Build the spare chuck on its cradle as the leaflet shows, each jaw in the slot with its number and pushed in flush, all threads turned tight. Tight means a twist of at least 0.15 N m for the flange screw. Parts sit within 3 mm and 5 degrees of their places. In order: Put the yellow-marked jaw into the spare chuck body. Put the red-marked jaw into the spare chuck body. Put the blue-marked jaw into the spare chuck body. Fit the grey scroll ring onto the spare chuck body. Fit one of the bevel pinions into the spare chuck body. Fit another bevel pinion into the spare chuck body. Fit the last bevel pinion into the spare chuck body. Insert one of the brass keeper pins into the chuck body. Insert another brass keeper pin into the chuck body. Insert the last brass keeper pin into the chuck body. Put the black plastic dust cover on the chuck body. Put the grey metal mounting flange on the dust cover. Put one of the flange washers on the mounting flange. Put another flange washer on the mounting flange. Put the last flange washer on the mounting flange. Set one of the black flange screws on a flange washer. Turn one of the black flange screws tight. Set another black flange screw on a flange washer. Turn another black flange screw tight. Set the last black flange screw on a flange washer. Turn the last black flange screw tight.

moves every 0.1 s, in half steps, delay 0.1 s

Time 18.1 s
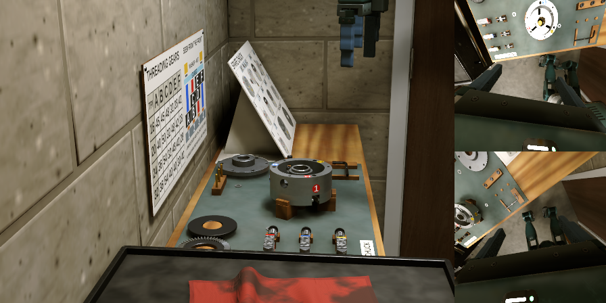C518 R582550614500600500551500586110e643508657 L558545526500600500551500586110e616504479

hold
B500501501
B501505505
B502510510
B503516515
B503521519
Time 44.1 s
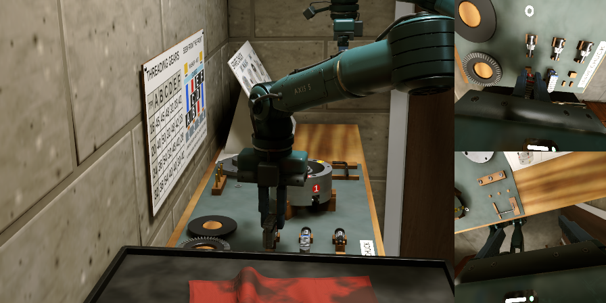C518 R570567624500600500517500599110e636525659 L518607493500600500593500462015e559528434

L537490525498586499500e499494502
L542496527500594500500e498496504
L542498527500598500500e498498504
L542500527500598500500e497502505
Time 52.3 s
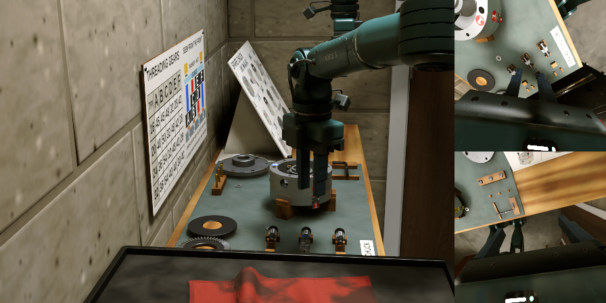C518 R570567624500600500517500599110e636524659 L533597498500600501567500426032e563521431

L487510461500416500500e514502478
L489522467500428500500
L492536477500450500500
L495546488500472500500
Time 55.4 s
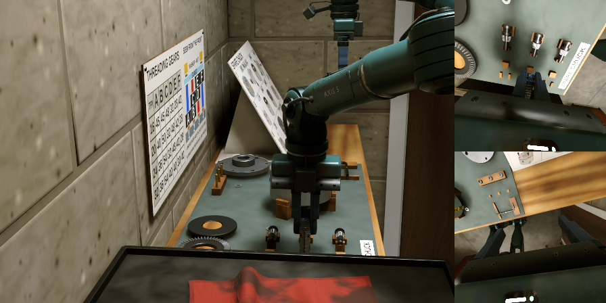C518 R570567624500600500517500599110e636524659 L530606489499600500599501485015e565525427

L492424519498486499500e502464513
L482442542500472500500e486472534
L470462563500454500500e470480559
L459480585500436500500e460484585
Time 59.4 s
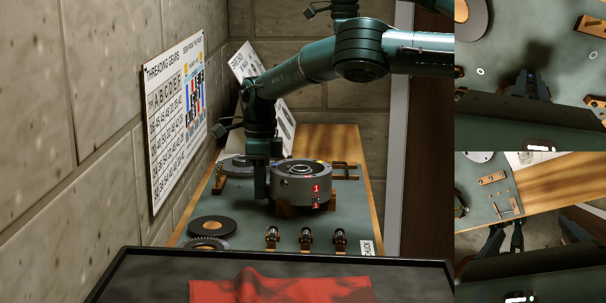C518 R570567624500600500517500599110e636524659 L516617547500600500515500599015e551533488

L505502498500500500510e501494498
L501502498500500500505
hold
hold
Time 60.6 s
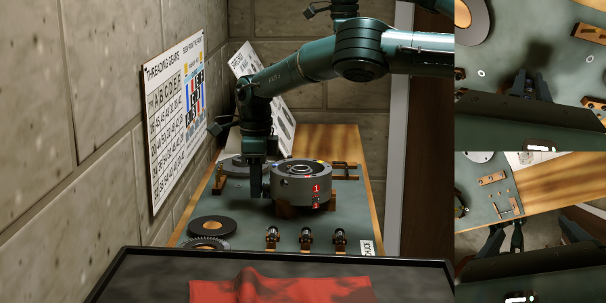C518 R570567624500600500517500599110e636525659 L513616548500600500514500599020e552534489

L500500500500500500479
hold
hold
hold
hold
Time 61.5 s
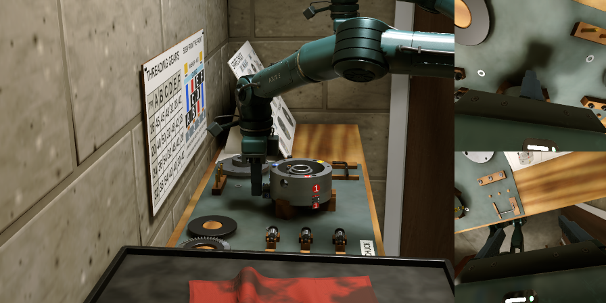C518 R570567624500600500517500599110e636525659 L513616548500600500514500599000e552534489

L518498496
L520500497
L517502498
hold
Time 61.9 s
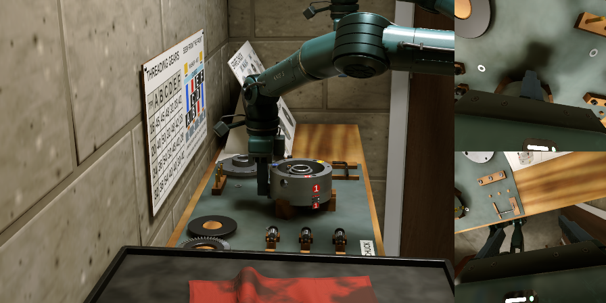C518 R570567624500600500517500599110e636525659 L517616547500600500514500599000e551532487

hold
hold
L493492501
L483478502
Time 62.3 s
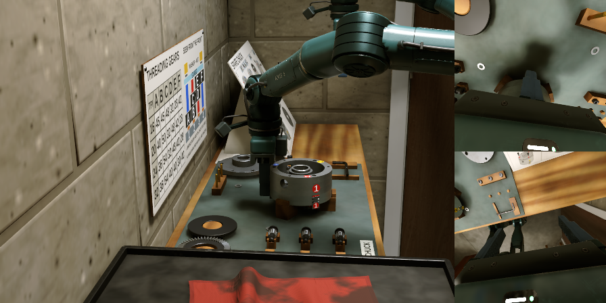C518 R570567624500600500517500599110e636525659 L517616547500600500514500599000e551532487

L480452503
L487434500500502500540e504462500
L486430483500508500540
L482440463500516500540
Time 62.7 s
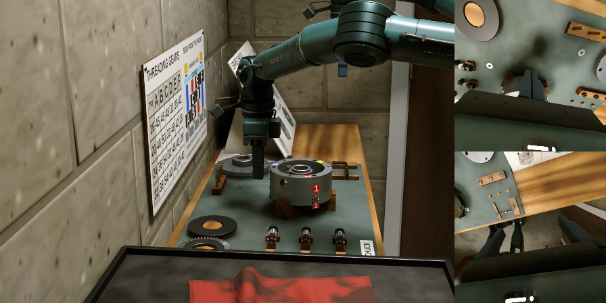C518 R570567624500600500517500599110e636524659 L513603546500600500517500599010e552526486

L469462435500526500540
L458480414500534500540
L452492399500540500540e494500431
L449498393500542500540e498502433
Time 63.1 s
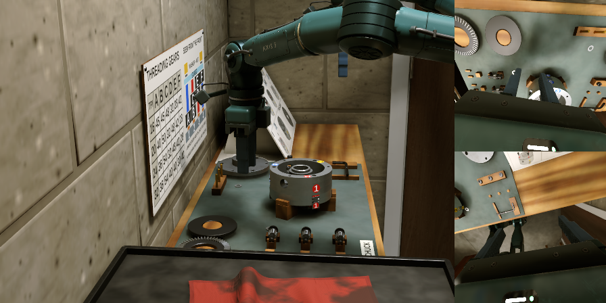C518 R570567624500600500517500599110e636524659 L505597529500600500540500592046e551524472

L448500390500544500540e499510436
L448502390498544499540e502514442
L449504393498544499540e503516452
L451508401500540500535e503518461
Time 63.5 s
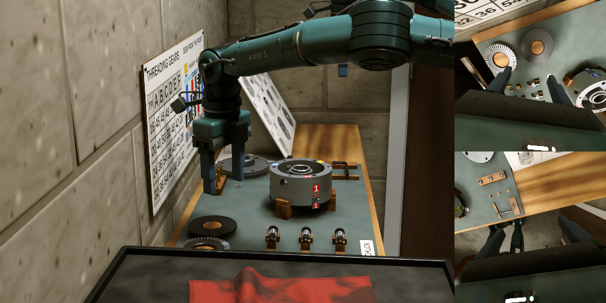C518 R570567624500600500517500599110e636524659 L493598504500600500568500574082e551526459

L462520420500532500500
L472534442500524500500
L484552466500514500500
L493560487499506502500
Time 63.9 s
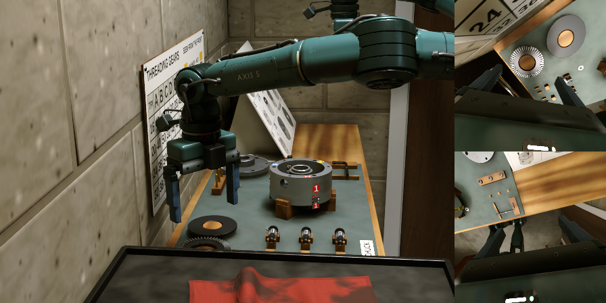C518 R570567624500600500517500599110e636524659 L487605491501600500580499560108e551533455

L498548499
L500530500
L500514500
hold
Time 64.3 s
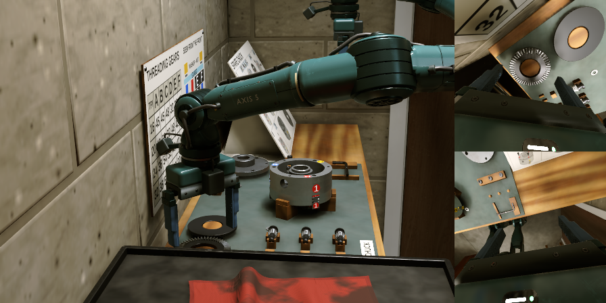C518 R570567624500600500517500599110e636524659 L487613490500600500581500559108e551537456

hold
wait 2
L500508500500500500495
L499518502
L497528501
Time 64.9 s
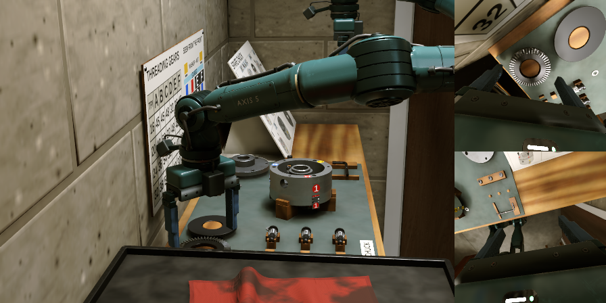C518 R570567624500600500517500599110e636524659 L487614490500600500581500559104e551538456

L497532501
L497528501
Re500502500 L500516500e499504511
L500506500
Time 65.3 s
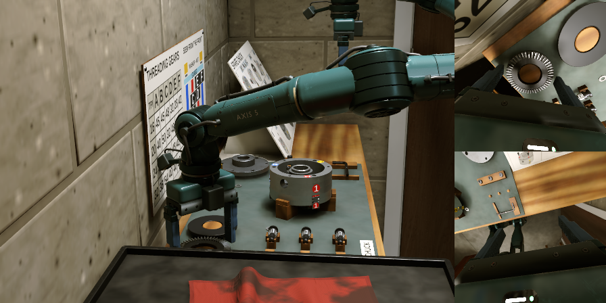C518 R570567624500600500517500599110e636524659 L487620490500600500581500559103e550541458

hold
L500500500
L500500500500500500460
L500500500500500500460
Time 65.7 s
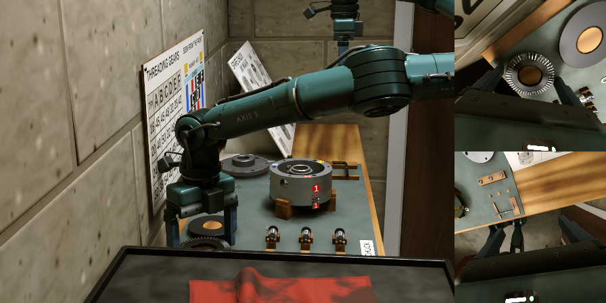C518 R570567624500600500517500599110e636524659 L487620490500600500581500559099e550541458

L500500500500500500460
L500500500500500500490
L500500500500500500490
L500500500500500500490
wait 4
L500482500
L500462500
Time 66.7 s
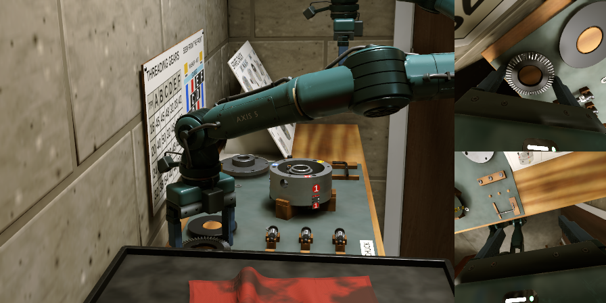C518 R570567624500600500517500599110e636525659 L487620490500600500581500559093e550540458

L498434499
L502418501
L509416509
L518428521e507454492
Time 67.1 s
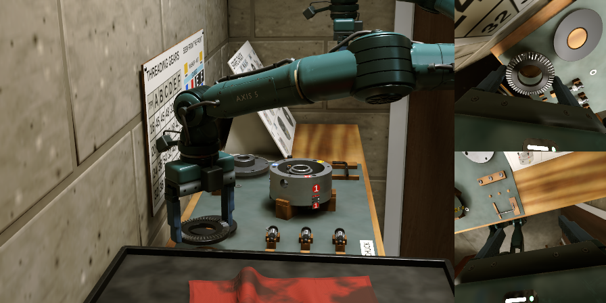C518 R570567624500600500517500599110e636524659 L487606491499600500581500559093e551532455

L535450537e504458497
L550468554e505464498
L566482572e504474502
L576492582e501480512
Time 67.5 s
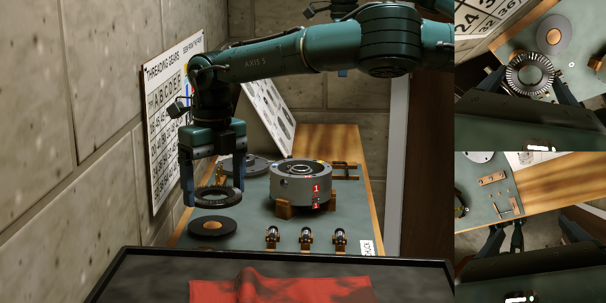C518 R570567624500600500517500599110e636524659 L495597500499600500580501559093e553524454

L579498586e499480522
L579498586e499478531
L579498586e499478540
L580498587
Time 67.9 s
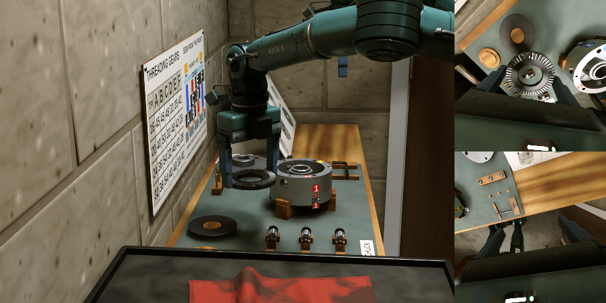C518 R570567624500600500517500599110e636524659 L512596519499600500581501559093e553520460

L579498586
L577498585
L568504576e501494557
L557508563e504492552
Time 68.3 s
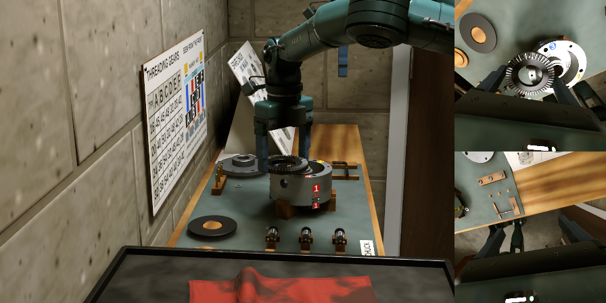C518 R570567624500600500517500599110e636524659 L529597538500600500581500559093e553518472

L533506536
hold
hold
hold
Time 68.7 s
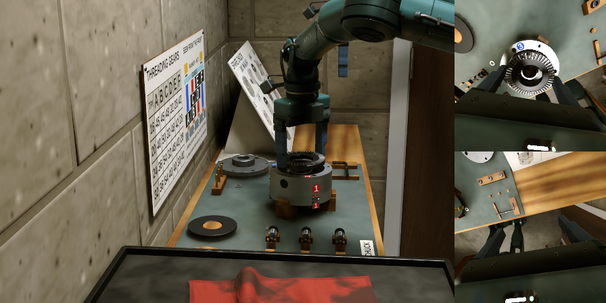C518 R570567624500600500517500599110e636524659 L535598545500600500581500559093e553517476

hold
hold
hold
L500502500
L500508500
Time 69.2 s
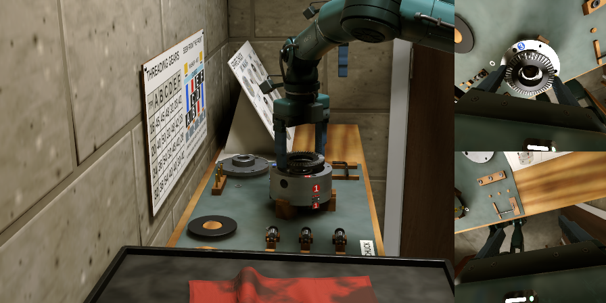C518 R570567624500600500517500599110e636524659 L535598545500600500581500559093e553518476

L500512500
L499510502
L501506503
L500502500
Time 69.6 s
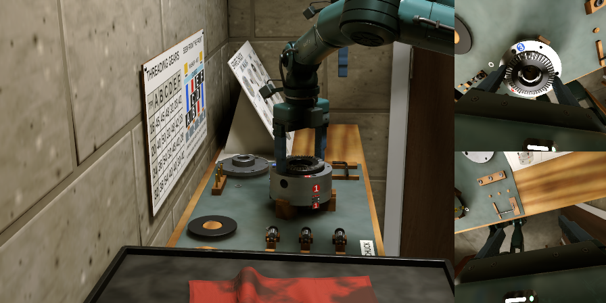C518 R570567624500600500517500599110e636524659 L535601545500600500581500559093e552519477

L500500500
hold
hold
L500502500500500500510
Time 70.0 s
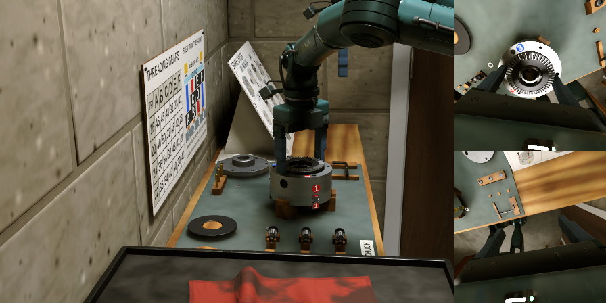C518 R570567624500600500517500599110e636524659 L535601545500600500581500559093e552519476

L500502500500500500506
hold
hold
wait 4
L503488490500504500460
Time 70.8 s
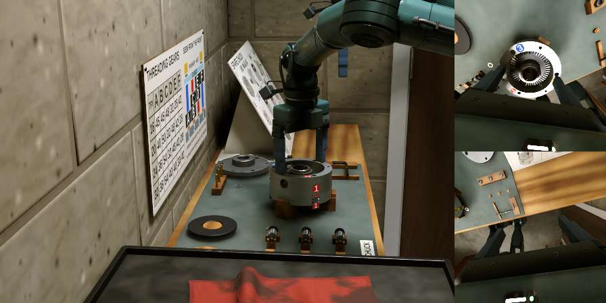C518 R570567624500600500517500599110e636524659 L535601545500600500581500559099e552519476

L507478479500512500460
L518480450500530500460
L528490419500546500460e507482420
L532496404500556500460e513486405
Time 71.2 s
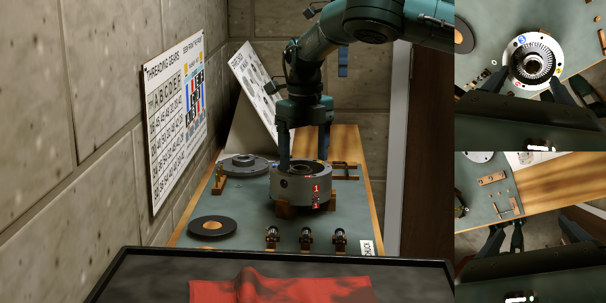C518 R570567625500600500517500599110e636524659 L538598537500600500589500545076e553516465

L534500400498560499462e518494400
L532504404498556499500e521500407
L529510413498550499500e523506415
L524524431498540499500e519514435
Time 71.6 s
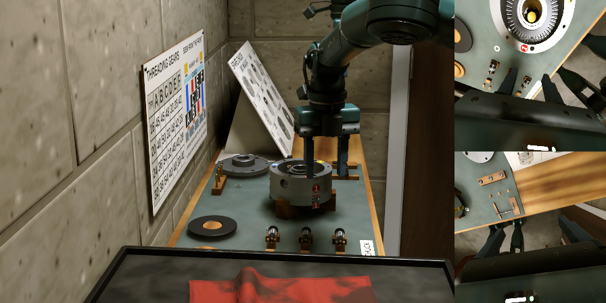C518 R570567624500600500517500599110e636524659 L545598516500600500600500504040e558516444

L516536450498530499500e511518458
L510546473500516500500e501522482
L504550488500506500500e493524501
L501540498
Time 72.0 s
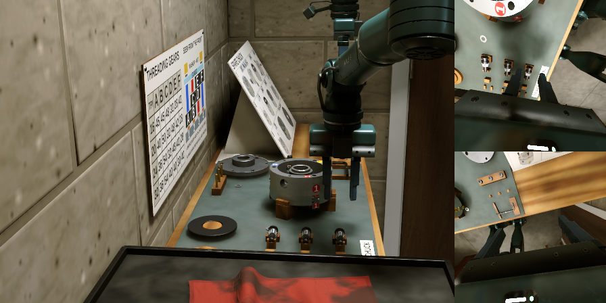C518 R570567624500600500517500599110e636524659 L548606506500600500599500485034e559520439

L500526500
L500512500
hold
hold
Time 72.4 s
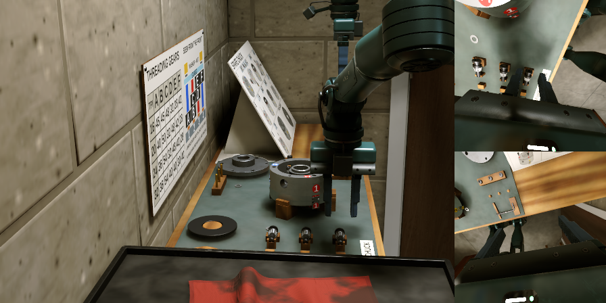C518 R570567624500600500517500599110e636524659 L548611506500600500599500485034e558522440

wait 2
L500508500500500500493
L498518499
L498530499
L498536499
